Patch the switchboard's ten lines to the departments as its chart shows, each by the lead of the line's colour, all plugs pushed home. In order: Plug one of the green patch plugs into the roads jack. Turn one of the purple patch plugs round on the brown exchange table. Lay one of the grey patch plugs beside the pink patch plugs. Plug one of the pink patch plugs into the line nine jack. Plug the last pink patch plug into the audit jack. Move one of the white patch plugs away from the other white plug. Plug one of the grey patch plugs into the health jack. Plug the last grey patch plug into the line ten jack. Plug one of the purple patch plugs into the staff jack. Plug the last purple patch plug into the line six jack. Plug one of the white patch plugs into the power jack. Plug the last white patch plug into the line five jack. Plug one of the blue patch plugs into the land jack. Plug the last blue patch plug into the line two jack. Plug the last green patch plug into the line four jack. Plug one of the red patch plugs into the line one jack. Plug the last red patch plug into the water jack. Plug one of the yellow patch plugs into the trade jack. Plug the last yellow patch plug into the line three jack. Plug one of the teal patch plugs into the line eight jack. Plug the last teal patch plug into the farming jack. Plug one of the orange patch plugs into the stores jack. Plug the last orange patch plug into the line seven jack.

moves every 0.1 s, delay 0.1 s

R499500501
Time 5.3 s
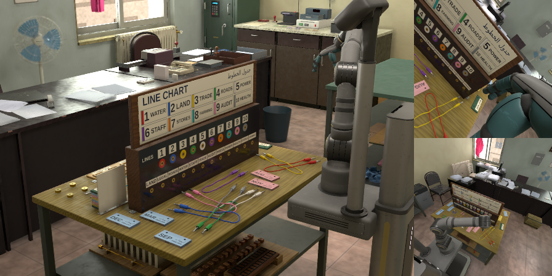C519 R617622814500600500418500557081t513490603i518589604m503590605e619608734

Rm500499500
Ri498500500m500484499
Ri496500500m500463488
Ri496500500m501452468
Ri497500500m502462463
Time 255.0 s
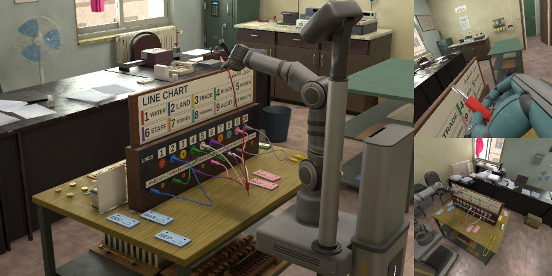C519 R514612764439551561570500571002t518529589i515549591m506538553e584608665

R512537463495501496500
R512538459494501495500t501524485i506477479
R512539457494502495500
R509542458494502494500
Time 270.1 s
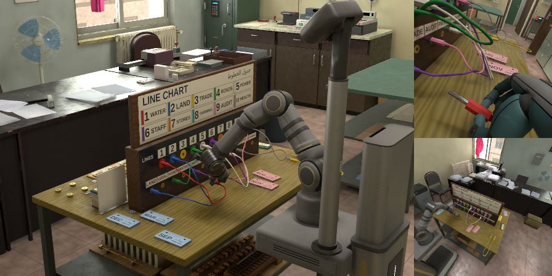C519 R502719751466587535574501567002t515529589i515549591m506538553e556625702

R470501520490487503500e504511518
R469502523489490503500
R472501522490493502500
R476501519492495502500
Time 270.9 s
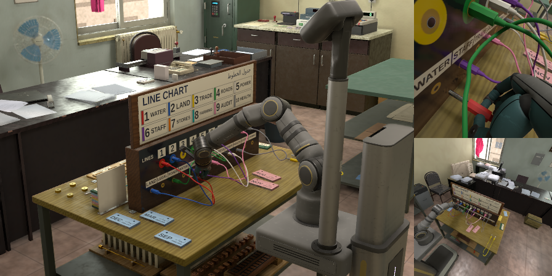C519 R485720762458590512559517579002t515529589i515549591m506538553e554635712

hold
R499500500504499497500
R498501500507499494500
R498501500510498492500
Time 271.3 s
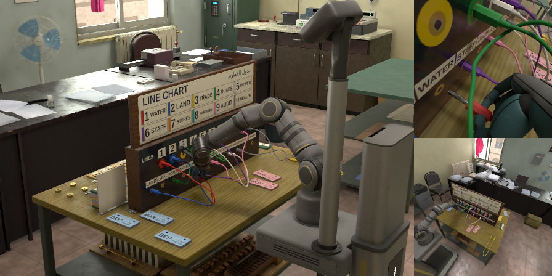C519 R484720762461591515559512580002t515529589i515549591m506538553e553635711

R498501500510499492500t504524485i506476479
R498500501507499494500
R497500502
R496500505
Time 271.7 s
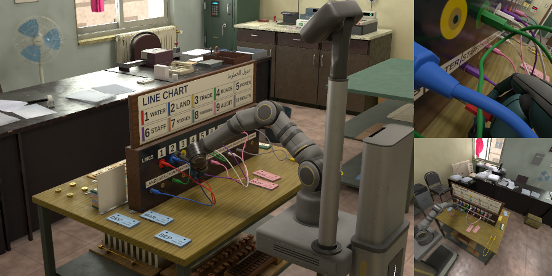C519 R484721763468592523559501581002t514529589i515549591m506538553e549637709

R494500506
R492500506t504526482i506474479
R492499506
R492499506501500501500
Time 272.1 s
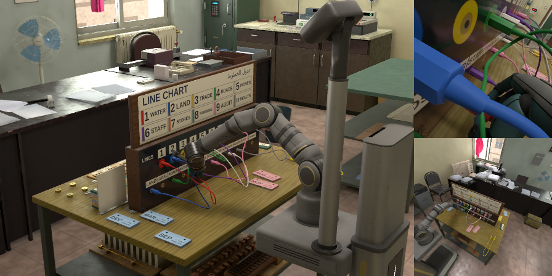C519 R481721765468592523559500581002t514529589i515549592m506538553e547639710

R493500505502500502500
R493500505503500503500
R492500506503500504500
R490500507503500505500
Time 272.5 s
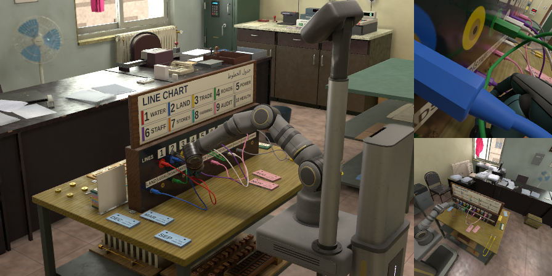C519 R479720766465590526559500581002t513529589i515549592m506538553e546641710

R489500507503500505500i507473477
R489500507503500505500
R488500509503499505500
R487500509503499504500
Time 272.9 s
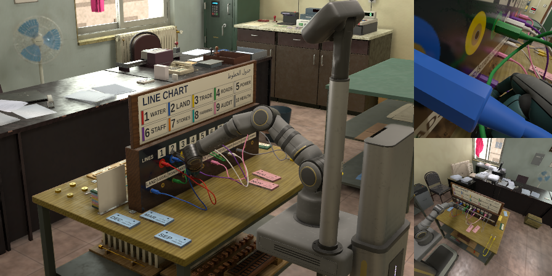C519 R477720768460587529559500581002t510530588i515550592m506538553e546641710

R487500510503499504500
R488500509
R491501507
hold
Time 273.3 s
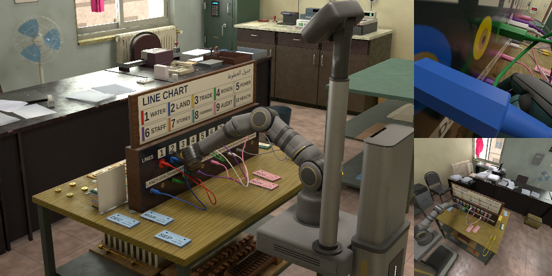C519 R475720769456584531559500581002t510530588i515550592m506538553e545642710

hold
hold
R493500505
R492500506
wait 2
